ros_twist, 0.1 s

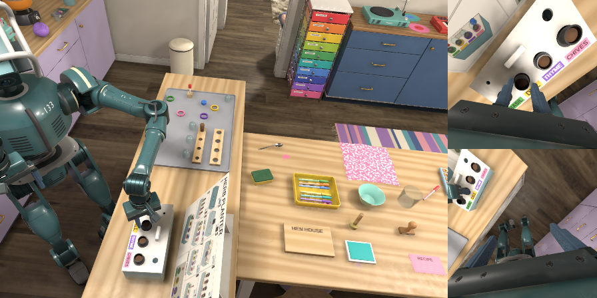R 383 -165 378, 0 0 -100, 0 -100 0, 110. L 535 93 115, 1 -1 -100, -34 -94 1, 35. Base. Camera 1055 -180 1084, -42 55 -72, 74 66 7

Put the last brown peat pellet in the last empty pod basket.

right_twist: {linear: {x: 0.000, y: 0.000, z: 0.000}, angular: {x: 0.00, y: 0.00, z: 0.00}}
right_gripper: {position: 0.110}
left_twist: {linear: {x: -0.016, y: 0.041, z: 0.055}, angular: {x: 0.00, y: 0.00, z: 0.09}}
left_gripper: {position: 0.035}
cmd_vel: {linear: {x: 0.000, y: 0.000}, angular: {z: 0.00}}
